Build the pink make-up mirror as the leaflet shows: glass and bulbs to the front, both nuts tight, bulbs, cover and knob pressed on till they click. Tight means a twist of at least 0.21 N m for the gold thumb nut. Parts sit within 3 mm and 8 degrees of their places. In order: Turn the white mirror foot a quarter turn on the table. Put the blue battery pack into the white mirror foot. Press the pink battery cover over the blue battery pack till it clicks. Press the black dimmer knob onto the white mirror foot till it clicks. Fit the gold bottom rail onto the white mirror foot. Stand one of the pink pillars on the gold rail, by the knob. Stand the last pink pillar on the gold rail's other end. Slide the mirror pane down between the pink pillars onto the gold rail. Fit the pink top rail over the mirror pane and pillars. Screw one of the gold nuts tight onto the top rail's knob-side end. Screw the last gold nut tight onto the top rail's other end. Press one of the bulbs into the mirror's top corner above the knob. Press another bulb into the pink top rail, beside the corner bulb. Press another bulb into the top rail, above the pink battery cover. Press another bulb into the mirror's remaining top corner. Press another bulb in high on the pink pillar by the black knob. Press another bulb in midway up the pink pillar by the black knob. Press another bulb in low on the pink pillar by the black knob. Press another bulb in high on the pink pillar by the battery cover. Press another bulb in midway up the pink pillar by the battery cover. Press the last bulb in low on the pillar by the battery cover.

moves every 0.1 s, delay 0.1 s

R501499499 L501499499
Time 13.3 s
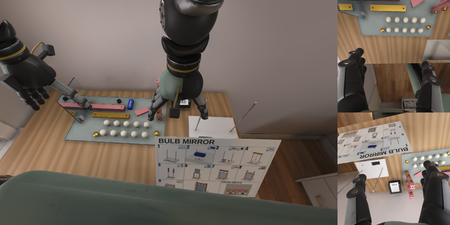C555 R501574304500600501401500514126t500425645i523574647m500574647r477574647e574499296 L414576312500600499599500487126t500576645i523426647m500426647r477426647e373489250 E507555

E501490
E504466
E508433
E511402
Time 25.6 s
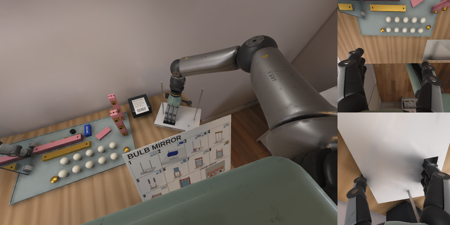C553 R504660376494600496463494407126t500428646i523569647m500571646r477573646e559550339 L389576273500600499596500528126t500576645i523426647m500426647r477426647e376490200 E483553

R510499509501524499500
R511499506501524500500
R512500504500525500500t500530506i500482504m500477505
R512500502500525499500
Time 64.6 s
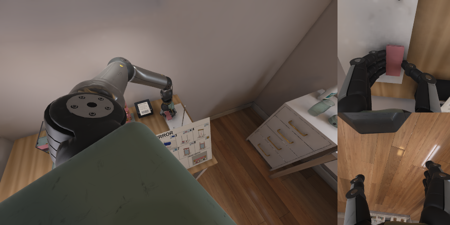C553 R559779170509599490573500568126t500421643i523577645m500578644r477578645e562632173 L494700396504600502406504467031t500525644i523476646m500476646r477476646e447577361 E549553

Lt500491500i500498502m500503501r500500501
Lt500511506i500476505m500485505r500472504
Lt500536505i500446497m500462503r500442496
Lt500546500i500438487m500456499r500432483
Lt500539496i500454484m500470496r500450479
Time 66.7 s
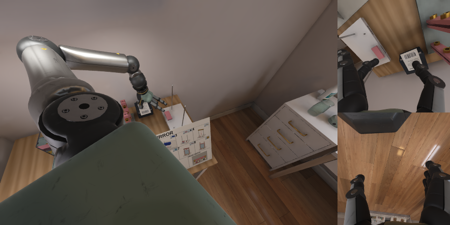C553 R559779170509599490573500568126t500421643i523577645m500578644r477578645e562632173 L462657380513599508405510530075t500552645i523402633m500459647r477398629e397550341 E549553

L447481474506537502500t500491500m500505500e464480446
Re501500500 L447488475506538503500t500491500m500505500e474480450
L447497477506538504500t500492500e480481454
L447503479506538505500t500490500m500503500
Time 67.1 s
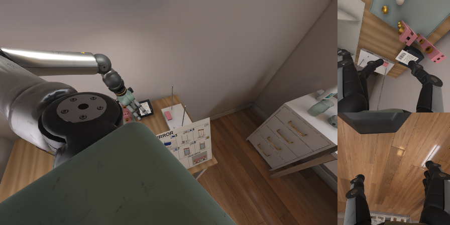C553 R559779171509599490573500568126t500421643i523577645m500578644r477578645e562632174 L440648370516598509435504576055t500542645i523402633m500469647r477398629e381541319 E549553

L446510482505538505500t500490500
L445516485505537506500t500493498i500496497m500512497r500502502
L444521488504537507500t500499500i500495496m500501500r500499500e499491492
L444526492503538507500t500497500e501496502
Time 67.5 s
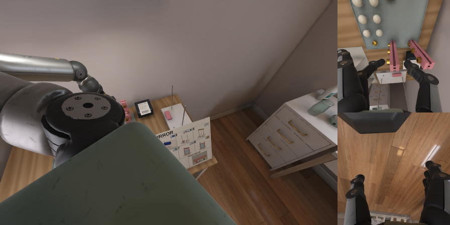C553 R560779171509599490573500568126t500421643i523577645m500578644r477578645e563631174 L416652363515599508486494599040t500532645i523401633m500474646r477398629e377533306 E549553

L445530496503537507500t500498500m500495501e504501513
L446532499502536507500e506507521
L448533503501535507500e508511527
L449534507500534507500e511519534
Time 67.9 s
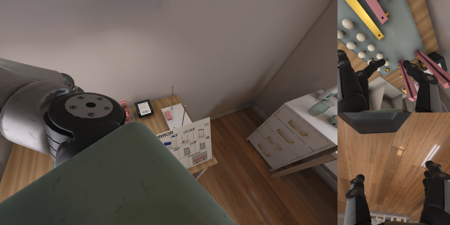C553 R560779171509599490573500568126t500421643i523577645m500578644r477578645e563632174 L392665361510599505541491591040t500530645i523398630m500473647r477398630e379534311 E549553

L451535510499533507500
L453534513499531507500
L466524511500522505500
L481514508500513503500
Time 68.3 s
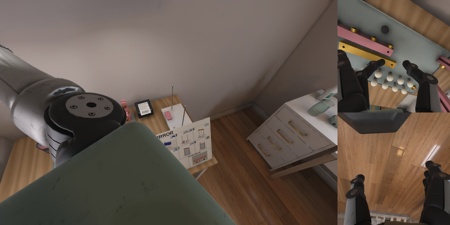C553 R560779171509599490573500568126t500421643i523577645m500578644r477578645e563632174 L369681366502600501580497559040t500530645i523398630m500472647r477399630e386544327 E549553

L486510506500510503500
L487509506499509503500e517513523
L486508507499509502500e526515530
L487510507499509502500e528522529
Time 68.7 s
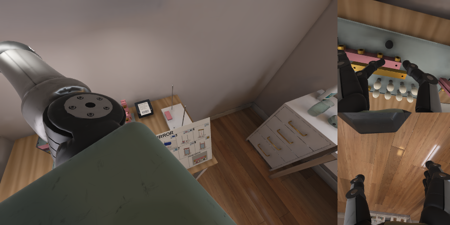C553 R560779171509599490573500568126t500421643i523577645m500578644r477578645e563632174 L361687370499600500590501544040t500530645i523398630m500472647r477399630e393551336 E549553

L486512506499510502500e525531522
L490510504499508501500e516529512
L496504500
hold
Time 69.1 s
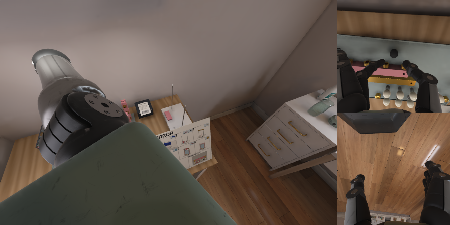C553 R560779170509599490573500568126t500421643i523577645m500578644r477578645e563632173 L355692372496600498595504531040t500530645i523398630m500472647r477399630e403562345 E549553

hold
L501499499
L501506500
L501518500499500501500
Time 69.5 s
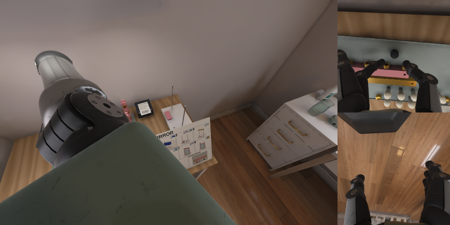C553 R560779171509599490573500568126t500421643i523577645m500578644r477578645e563632174 L355692373496600499595504531040t500530645i523398630m500472647r477399630e403562345 E549553

L500524499e506536497
L500524498e501531491
L499516497
hold
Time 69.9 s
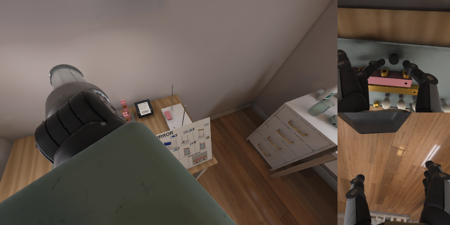C553 R560779170509599490573500568126t500421643i523577645m500578644r477578645e563632173 L355701372495600497595505531040t500530645i523398630m500472647r477399630e405575344 E549553

L501500500
hold
hold
Lt500497500m500503500r500499499
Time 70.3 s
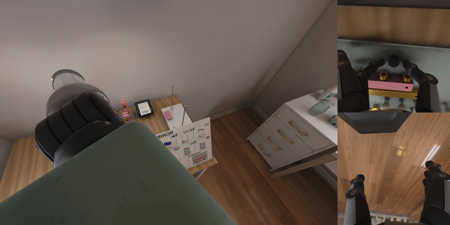C553 R560779170509599490573500568126t500421643i523577645m500578644r477578645e563632173 L355703373495600498595505531040t500530645i523398630m500472647r477399630e405577343 E549553

Lt500493500m500507500
Lt500490500m500510500
Lt500498500m500501500
Lt500492498i500501500m500512496r500500499
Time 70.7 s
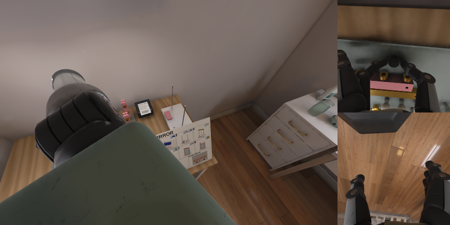C553 R560779170509599490573500568126t500421643i523577645m500578644r477578645e563632173 L355703373495600498595505531026t500523645i523398630m500479647r477399631e405577343 E549553

Lt500499500i500499499m500502500r500498498
Lm500500501
Lt500490497i500498498m500514495r500498498
Lt500479491i500502501m500531484r500501501
